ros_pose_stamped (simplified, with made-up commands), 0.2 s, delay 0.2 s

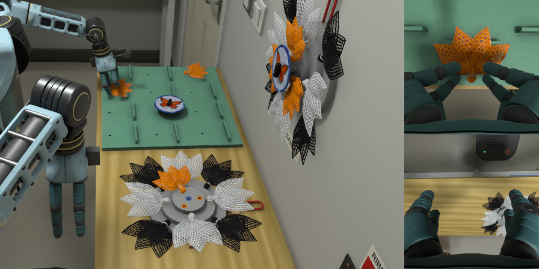R 249 -261 301, 0 0 -100, 0 100 0, 112, tips 19 -66 131, 19 66 131, -19 66 131, -19 -66 131. L 330 538 29, 25 1 -97, 1 -100 0, 28, tips 19 22 109, 19 -22 109, -19 -27 131, -19 27 131. Base. Camera 323 -842 926, 20 76 -62, 98 -16 11
right_pose: {position: {x: 0.2491, y: -0.2614, z: 0.3013}, orientation: {x: 0.000, y: -1.000, z: 0.000, w: 0.001}}
right_gripper: {position: 0.1117}
right_thumb: {thumb_x: 0.0186, thumb_y: -0.0659, thumb_z: 0.1312}
right_index: {index_x: 0.0186, index_y: 0.0657, index_z: 0.1312}
right_middle: {middle_x: -0.0186, middle_y: 0.0657, middle_z: 0.1312}
right_ring: {ring_x: -0.0186, ring_y: -0.0657, ring_z: 0.1312}
left_pose: {position: {x: 0.3303, y: 0.5377, z: 0.0291}, orientation: {x: -0.992, y: -0.004, z: -0.124, w: 0.003}}
left_gripper: {position: 0.0276}
left_thumb: {thumb_x: 0.0186, thumb_y: 0.0221, thumb_z: 0.1092}
left_index: {index_x: 0.0186, index_y: -0.0217, index_z: 0.1090}
left_middle: {middle_x: -0.0186, middle_y: -0.0273, middle_z: 0.1313}
left_ring: {ring_x: -0.0186, ring_y: 0.0269, ring_z: 0.1307}
base: {forward: 0.0000, left: 0.0000, turn_left: 0.000}

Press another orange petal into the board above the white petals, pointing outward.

right_pose: {position: {x: 0.2489, y: -0.2613, z: 0.3013}, orientation: {x: 0.000, y: -1.000, z: -0.001, w: 0.001}}
left_pose: {position: {x: 0.3303, y: 0.5376, z: 0.0244}, orientation: {x: -0.992, y: -0.004, z: -0.125, w: 0.003}}
left_gripper: {position: 0.0274}
left_thumb: {thumb_x: 0.0186, thumb_y: 0.0219, thumb_z: 0.1087}
left_index: {index_x: 0.0186, index_y: -0.0212, index_z: 0.1085}
left_middle: {middle_x: -0.0186, middle_y: -0.0272, middle_z: 0.1313}
left_ring: {ring_x: -0.0186, ring_y: 0.0268, ring_z: 0.1308}
base: {forward: -0.0001, left: 0.0000, turn_left: 0.000}
